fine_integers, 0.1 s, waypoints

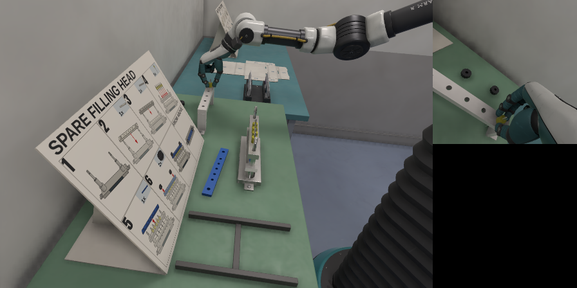R 494 -666 95, 0 0 -100, 87 -50 0, 8, tips 15 32 125, 24 55 126, 6 56 126, -10 40 66, -22 39 60. Base. Camera 834 154 470, -34 -73 -59, -92 38 6
49412,-66595,9547,-27190,-15728,1,831,1482,3184,12460,2441,5475,12607,598,5556,12593,-1001,4011,6612,-2152,3930,5976,0,0,0

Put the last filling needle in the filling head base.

49430,-66595,9522,-27223,-15699,-14,0,1589,4807,11987,2323,5151,12390,598,5239,12278,-1001,4011,6312,-2052,3930,5676,-17,-47,1
